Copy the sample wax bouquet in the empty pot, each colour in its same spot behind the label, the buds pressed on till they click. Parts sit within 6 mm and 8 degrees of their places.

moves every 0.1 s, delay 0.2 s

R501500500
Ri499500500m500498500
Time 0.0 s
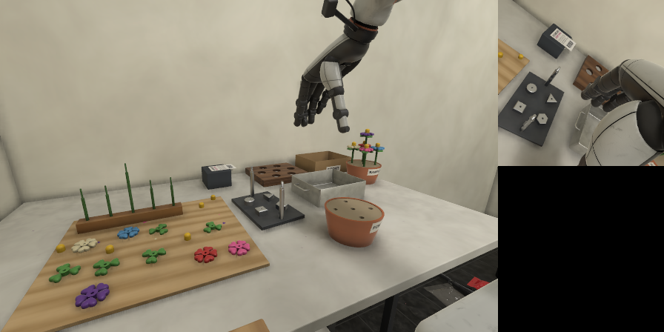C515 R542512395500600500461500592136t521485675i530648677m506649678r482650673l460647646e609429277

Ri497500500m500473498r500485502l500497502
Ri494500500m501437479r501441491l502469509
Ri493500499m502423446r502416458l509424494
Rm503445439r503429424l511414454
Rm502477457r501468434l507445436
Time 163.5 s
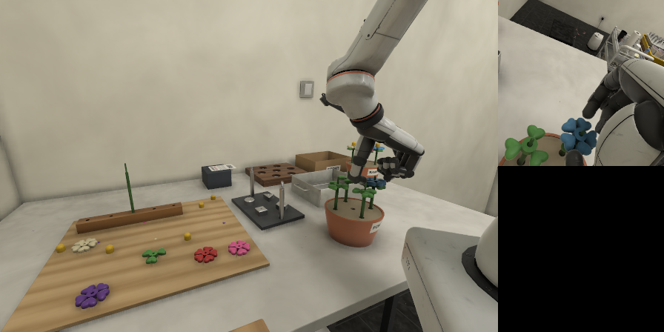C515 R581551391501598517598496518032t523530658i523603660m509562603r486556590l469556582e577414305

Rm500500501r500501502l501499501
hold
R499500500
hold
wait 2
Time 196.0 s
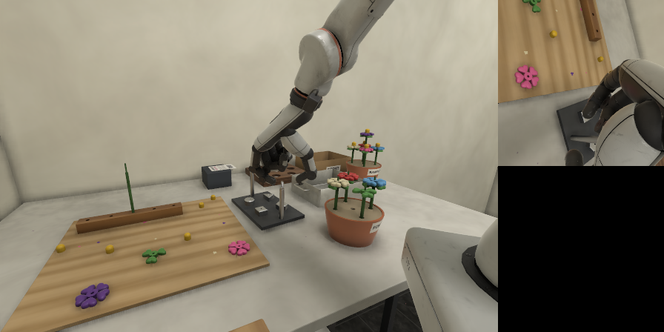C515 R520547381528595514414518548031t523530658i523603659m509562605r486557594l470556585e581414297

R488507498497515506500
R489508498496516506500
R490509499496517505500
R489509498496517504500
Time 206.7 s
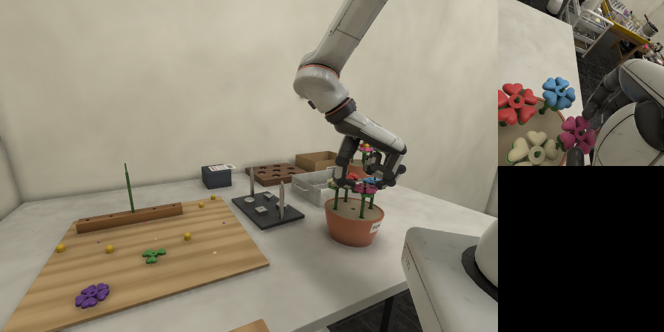C515 R568551378500600500600500492027t524533656i524599656m509564589r486561579l469559572e572416312

Rt500497500i500503500
Rt499496501i499503502
Rt499497503i499503503m500498507r500498506l501497504
Rm500497510r500498505l501496505
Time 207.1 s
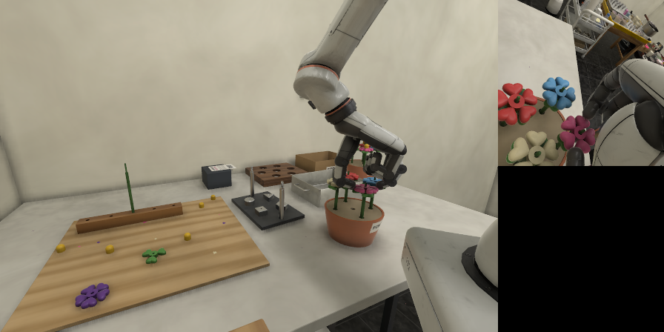C515 R568551378500600500600500492030t523531655i523601657m509564589r486561579l469559572e572416312

Ri500500501m500498511r500497510l500499506
Rt500501500m500500508l500499504
Rm500500506r500500505
Rr500500503l501500502
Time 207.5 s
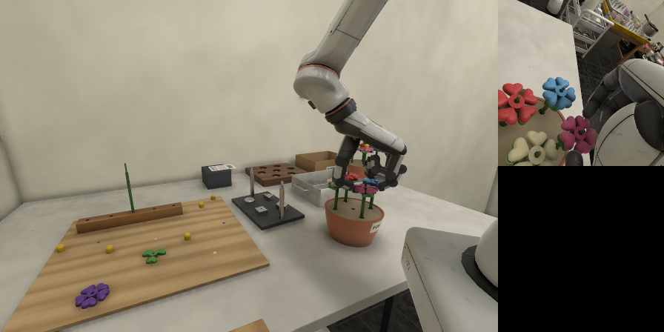C515 R568551378500600500600500492032t523529658i523603659m509562600r486558587l469557578e572416312

Rr500500503l501501504
Rl501500502
R501494500m500500501r500500502l500500503
R499488500t501503497i501497497l500499502
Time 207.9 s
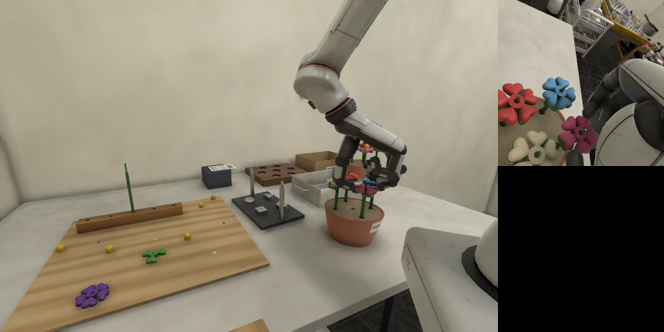C515 R568551378500600500600500492030t523530658i523603659m509561605r486557592l470556582e572416312

R489481500500499500500t501509497i501492497
R478479501500497500500t500501500i500499500
R464486502500496500500t500502498i500498498m500500498r500500499l501500499
R453496503499495500500t500497499i500497499m500501500r499500500l501500500
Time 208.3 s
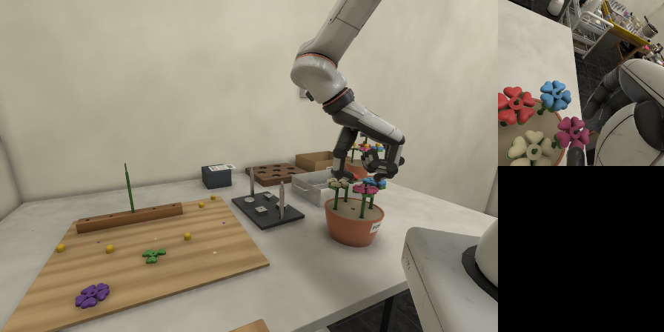C515 R565545378500600501600500493023t523535655i524598657m509561606r486557594l469555584e574415309

R448501504499494500500t501504499i501494499
R447502504500494501500t501506500m500500501l500500501
R448501503500494501500i501496500
R448500503499494501500i500497500
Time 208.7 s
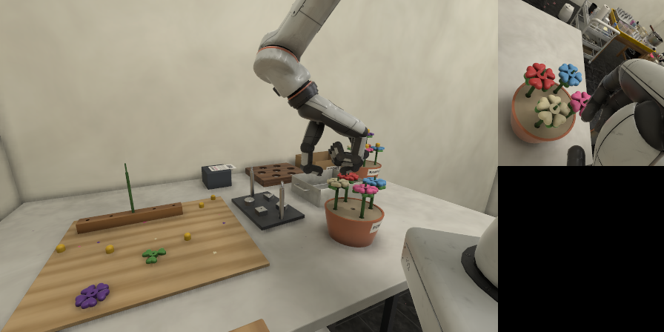C515 R545542379501600500600499501021t524536655i524595656m509562605r486557594l470555584e568416312

R449501504499494502500t500502500i500498500
R448503504500494502500t500499500
R448506503500494502500t500501499i500496499m500500499r500500499l501500499
R449509503500493502500t500501500i500499500m499500500r501500500l501500500
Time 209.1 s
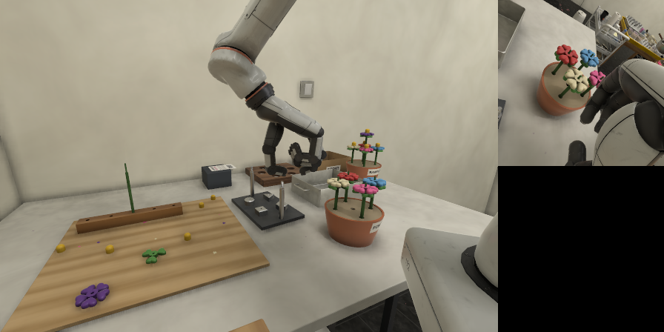C515 R522543380502600500600498509014t524541655i524592656m509562605r485557594l470555585e556420318

R451512504500493502500i500501500
R451515504500493502500m500500501
R453518503500494502500i500501500
R454521502500494501500
